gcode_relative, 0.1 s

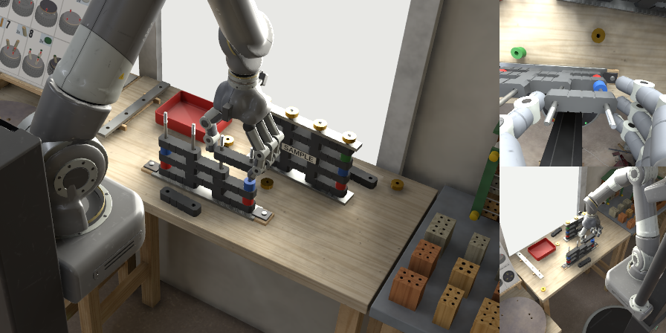R 498 -44 984, -2 -1 -100, 8 -100 1, 98, tips 0 -64 176, 30 53 178, 0 57 178, -30 52 178. Base. Camera -554 -716 1975, 66 40 -63, 56 -83 6

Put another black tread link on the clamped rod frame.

G91 G1 X-0.3 Y-0.1 Z-8.8 A0.0 B0.0 C0.0 S82.9
